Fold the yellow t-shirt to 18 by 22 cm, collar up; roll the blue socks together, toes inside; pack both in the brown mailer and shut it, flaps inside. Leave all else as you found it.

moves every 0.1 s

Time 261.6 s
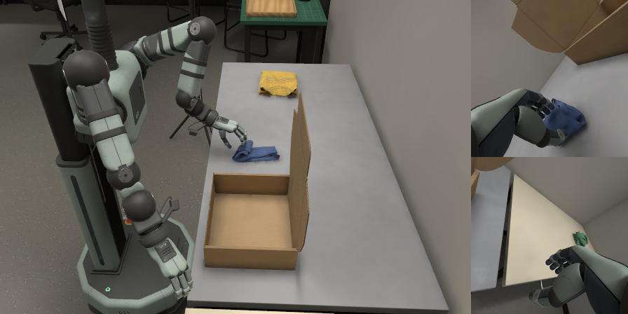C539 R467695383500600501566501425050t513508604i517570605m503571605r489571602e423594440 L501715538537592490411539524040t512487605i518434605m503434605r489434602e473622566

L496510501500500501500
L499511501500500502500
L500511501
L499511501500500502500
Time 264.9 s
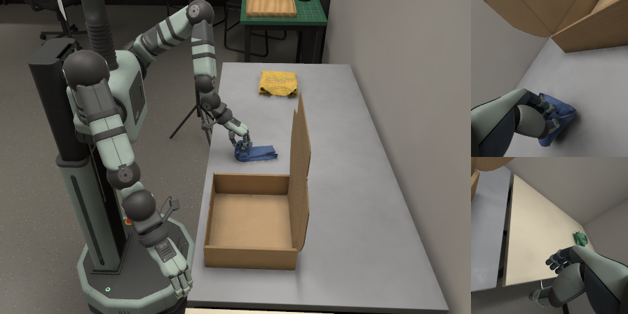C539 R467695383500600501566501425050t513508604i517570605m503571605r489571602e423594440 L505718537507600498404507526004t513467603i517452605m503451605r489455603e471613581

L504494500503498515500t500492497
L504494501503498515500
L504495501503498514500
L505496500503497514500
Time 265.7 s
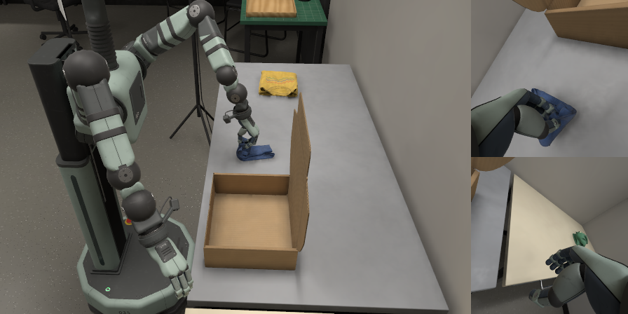C539 R467695383500600501566501425050t513508604i517570605m503571605r489571602e423594440 L508714537462592507409461518003t513467603i517452605m503451604r489455603e471614581

hold
L500499501500500502500
hold
hold
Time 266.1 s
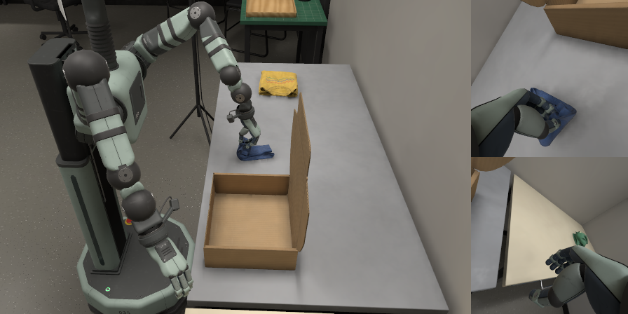C539 R467695383500600501566501425050t513508604i517570605m503571605r489571602e423594440 L508714537458591507411458517003t513467603i517452605m503451604r489455603e472615580

L502499501501499504500
L505499501502499509500
L507499501502498511500
L508498502502498512500
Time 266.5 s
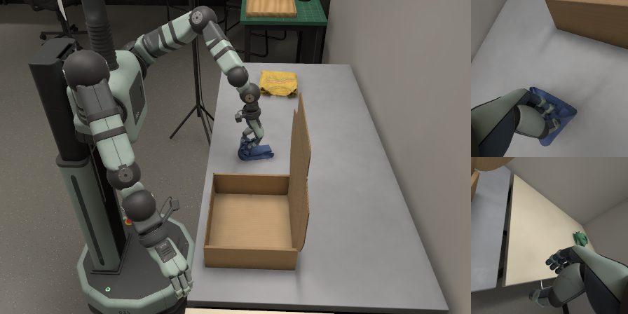C539 R467695383500600501566501425050t513508604i517570605m503571605r489571602e423594440 L510714537447584509417446514003t513467603i517452605m503451604r489455603e473617578

L508499502502499513500
L508499502503499513500
L508500501502498512500
L509501501501498511500
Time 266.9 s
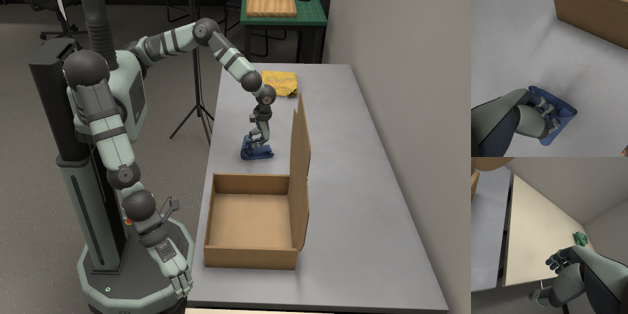C539 R467695383500600501566501425050t513508604i517570605m503571605r489571602e423594440 L513713537433573510427432510003t513467603i517452605m503451604r489455603e476625571

L509502503501499511500
L509502503502499511500
L509502502502499510500
L508503502501499510500
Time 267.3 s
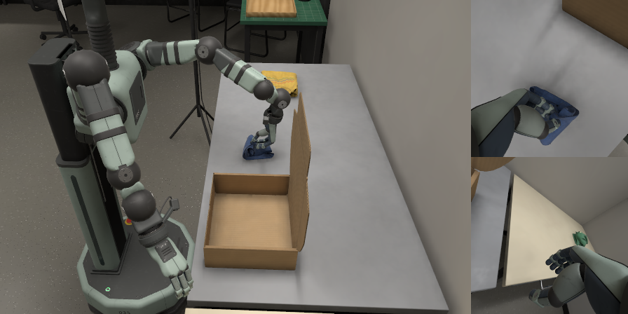C539 R467695383500600501566501425050t513508604i517570605m503571605r489571602e423594440 L518714538420560510441420507003t512467603i517452605m503451604r489455603e478637562

L508503502501499508500
L506503502501499506500
L505503502
L504503502500500499500
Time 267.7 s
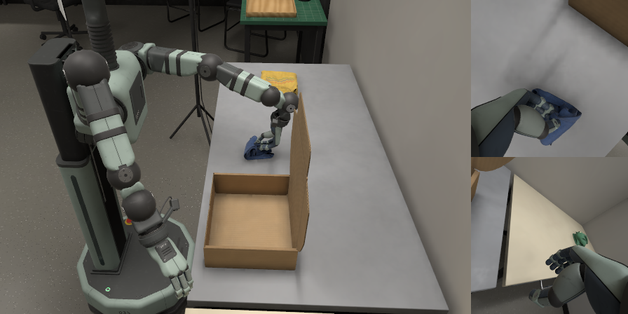C539 R467695383500600501566501425050t513508604i517570605m503571605r489571602e422594440 L521716538416554510447416506003t512467603i517452605m503451604r489455603e479650559

L503504502
L503504502
L503505502499500499500
L502505502
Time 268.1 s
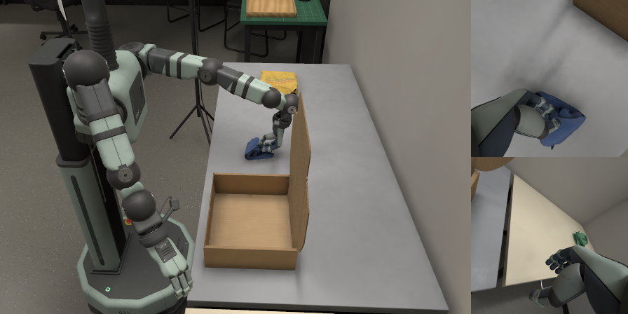C539 R467695383500600501566501425050t513508604i517570605m503571605r489571602e422594440 L523718538417555510445417506003t512467603i517452605m503451604r489455603e479654559

L500503501500500499500
hold
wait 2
L498499502
hold
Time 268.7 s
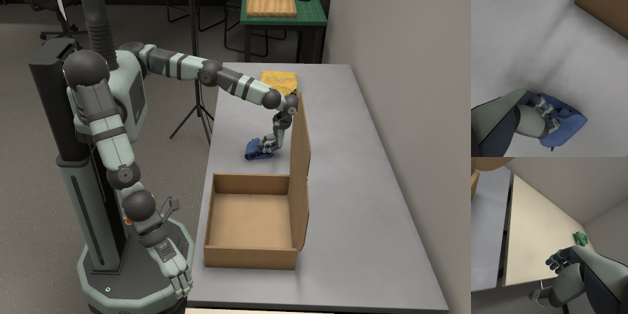C539 R467695383500600501566501425050t513508604i517570605m503571605r489571602e422594440 L524718538418556510445417506003t512467603i517452605m503451604r489455603e479655559

L497498503
hold
L498499502
hold
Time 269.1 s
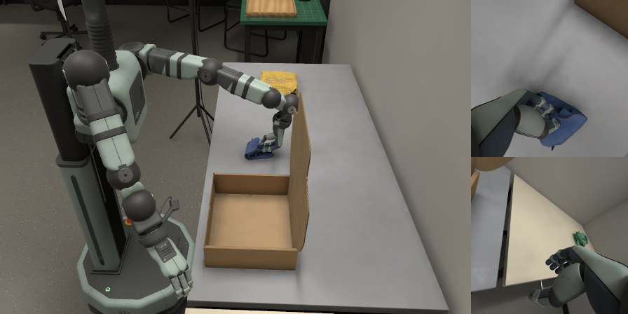C539 R467695383500600501566501425050t513508604i517570605m503571605r489571602e422594440 L523718538418556510445417506003t512467603i517452605m503451604r489455603e479654559

hold
hold
L499499501498499492500
L500500501498499485500
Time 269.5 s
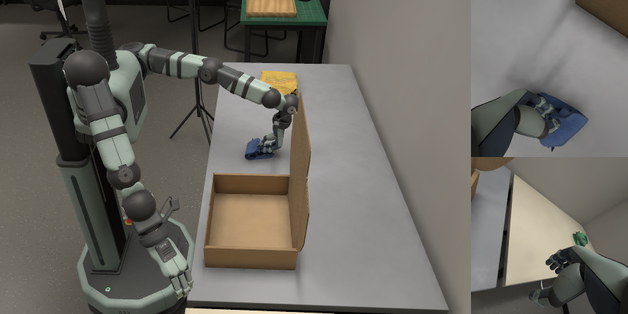C539 R468695383500600501566501425050t513508604i517570605m503571605r489571602e422594440 L524719538420559508441420507003t512467603i517452605m503451604r489455603e479651560

L499498501499500483500t501495499i500504499r500499500
L499499501498501483500t501501500i501500500m500500501r500496500e501472520
L501499501498501483500t500505501i500498500m500499501r500494500
L501500501498500483500t500506501i500497500m500498500r500494500
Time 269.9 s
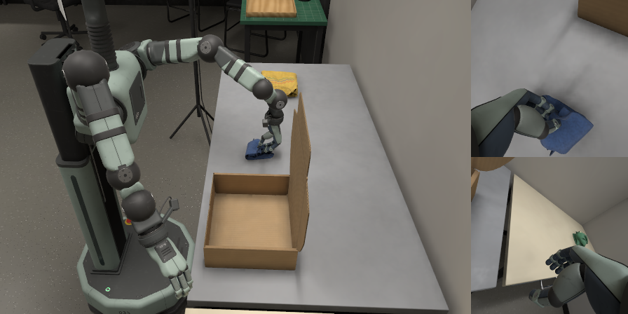C539 R467695383500600501566501425050t513508604i517570605m503571605r489571602e422594440 L525719538437578507423437509005t513469604i518451605m503451605r489452603e479636569

L500499500498500483500t500506501i500497500m500498500
L499499500498500483500t500503500m500498500r500497500
L498499500498500483500m500498500
L498499500498500484500t500501500i500498500m500498500r500498500
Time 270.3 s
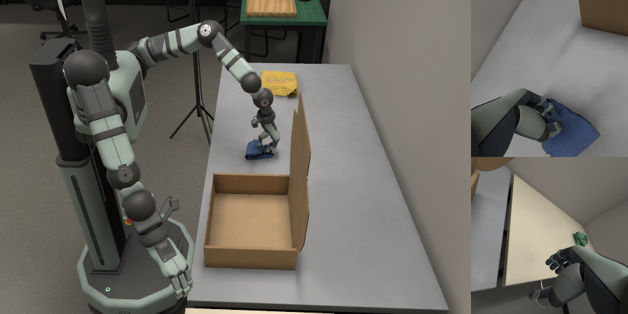C539 R467695383500600501566501425050t513508604i517570605m503571605r489571602e422594440 L526719538459591505409459510013t513474604i518448605m503448605r489448603e479628579

L499500501498500484500
L498500501498500484500t500502500i500498500m500498500r500498500
L498500501498500484500
L498500501498500485500t500502500i500498500m500498500r500498500
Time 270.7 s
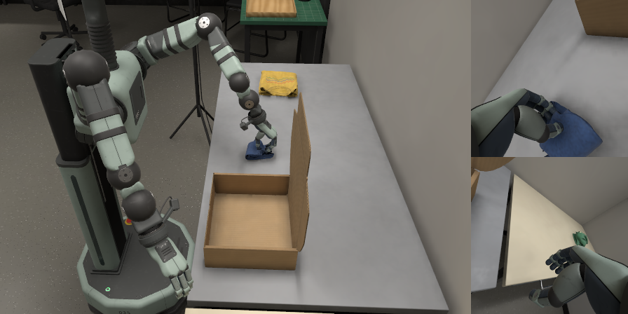C539 R467695383500600501566501425050t513508604i517570605m503571605r489571602e422594440 L526720538482598502402482511016t513475604i518446605m503446605r489446603e477624583

L499499501498500487500t500502500m500498500r500498500
L499498501499500489500t500502500i500498500m500498500r500498500
L499499501499500490500t500503500i500498500m500498500r500498500
L499499501499500490500i500498500m500498500r500498500
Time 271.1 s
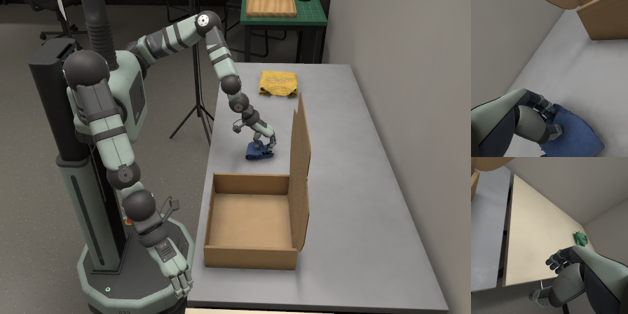C539 R467695383500600501566501425050t513508604i517570605m503571605r489571602e423594440 L526719538500600500401500512021t512477604i518444605m503444605r489444603e477623584

L500499501499500490500t500503500i500497500m500497500r500497500
L500498501499500491500
L499494501499500493500t500502500i500498500m500498500r500498500
L499489501499500494500t500502500i500498500m500498500r500498500
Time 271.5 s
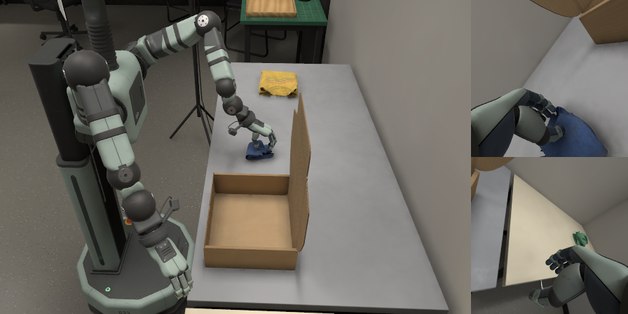C539 R467695383500600501566501425050t513508604i517570605m503571605r489571602e423594440 L527718538513599498402513512026t512480604i518441605m503441605r489441603e477623583

L498486501499500495500
L497485501499500495500t500502500i500498500m500498500r500498499e498495503
L491490503500500495500
L485494505500500495500t500502500i500498500m500498500r500498500
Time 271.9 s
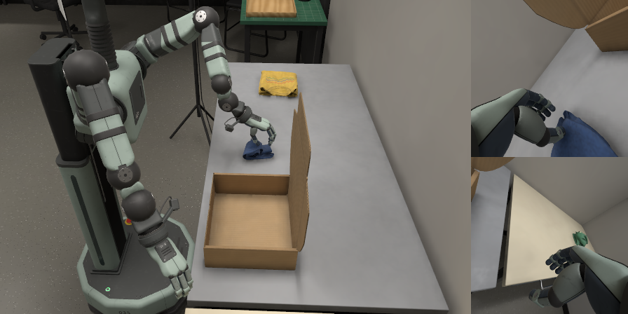C539 R467695383500600500566501425050t513508604i517570605m503571605r489571602e423594439 L526713538520598498403521511030t512482604i518439605m503439605r489439602e475620585

L482496504499500495500m500499500
L481496504499500495500t500502500i500498500m500499500
L481496505499500495500m500499500r500499500
L482496505499500495500t501502500m500498500r500499500
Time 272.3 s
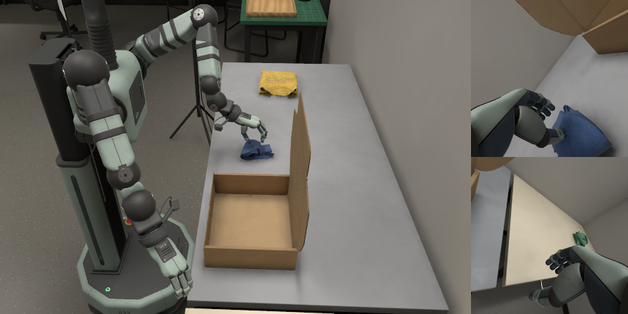C539 R467695383500600501566501425050t513508604i517570605m503571605r489571602e423594439 L519712540527596497404527511033t512483604i518438605m503438605r489437602e474618583

L482496505500500495500m500499500
L483497505500500496500
L489498503
L495499502500499499500
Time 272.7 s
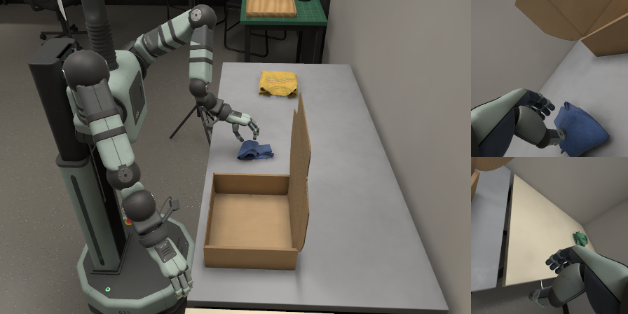C539 R467695383500600501566501425050t513508604i517570605m503571605r489571602e423594439 L512710541533594496406533511035t513485604i518437605m503437605r489437602e473616578

hold
hold
hold
L499500501
Lt500501500i500498500m500499500r500498500
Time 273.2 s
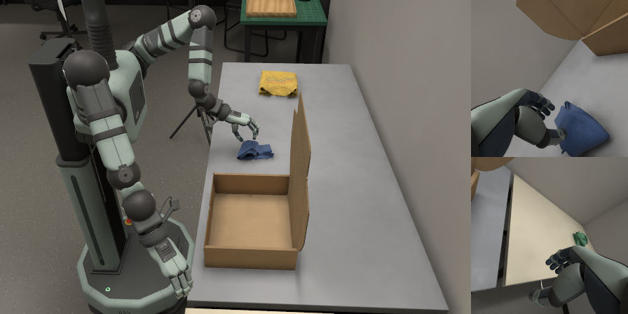C539 R467695383500600501566501425050t513508604i517570605m503571605r489571602e423594439 L512710542534594496406534510035t513485604i518437605m503437605r489437602e473617577

L497502500500502500500t500502500m500498500
L494504499500503499500t500501500m500499500
L492504499500503498500t500503500i500497500m500497500r500497500
L491504498500504498500t500501500i500499500m500499500r500499500
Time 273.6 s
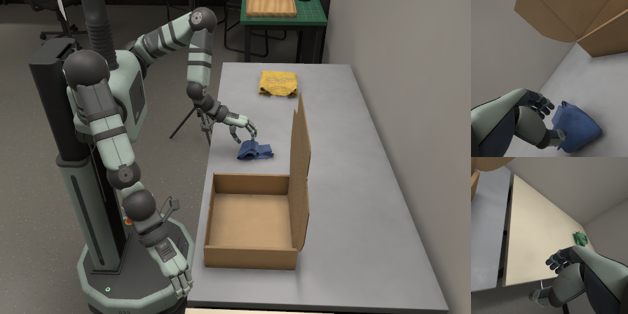C539 R467695383500600501566501425050t513508604i517570605m503571605r489571602e423594439 L510712541535594495408535514040t513487604i518434605m503434605r489434602e474618576

L492505498499504498500t500504500i500496500m500496500r500496500
L492505498499503499500t500501500i500499500m500499500r500499500
L492505499500503499500t500504500i500496500m500496500r500496500
L492505499500504498500t500504500m500497500r500497500
